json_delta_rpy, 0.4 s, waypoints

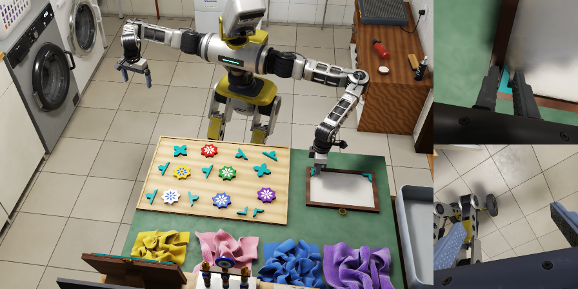R 280 -380 194, 0 0 -100, 0 -100 0, 110. L 315 472 30, 0 0 -100, 96 29 0, 19. Base. Camera 1533 637 1413, -62 -31 -72, -42 91 -3

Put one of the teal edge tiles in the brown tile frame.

{"right": {"position": {"x": 0.2, "y": 0.2, "z": 0.4}}, "left": {"position": {"x": 0.1, "y": -0.9, "z": 11.3}, "grip": 0.16}, "base": {"forward": -0.6, "left": -0.1, "turn_left": 0.0}}
